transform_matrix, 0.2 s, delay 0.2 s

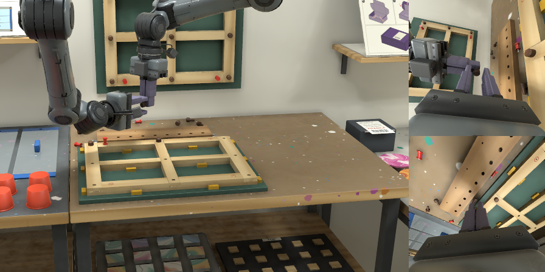R 278 -63 125, -5 8 -100, -87 -50 0, 7. L 262 -36 122, 50 -86 -9, -5 8 -100, 26. Base. Camera -1243 595 608, 83 -46 -33, -48 -88 2
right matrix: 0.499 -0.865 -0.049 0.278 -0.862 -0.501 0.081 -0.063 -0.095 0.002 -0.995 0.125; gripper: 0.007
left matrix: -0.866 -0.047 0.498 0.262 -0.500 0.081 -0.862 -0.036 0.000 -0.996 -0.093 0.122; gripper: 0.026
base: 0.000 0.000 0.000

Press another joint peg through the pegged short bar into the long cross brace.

right matrix: 0.499 -0.865 -0.049 0.278 -0.862 -0.501 0.081 -0.062 -0.095 0.002 -0.995 0.125; gripper: 0.021
left matrix: -0.866 -0.047 0.498 0.262 -0.500 0.081 -0.862 -0.035 0.000 -0.996 -0.094 0.122; gripper: 0.000
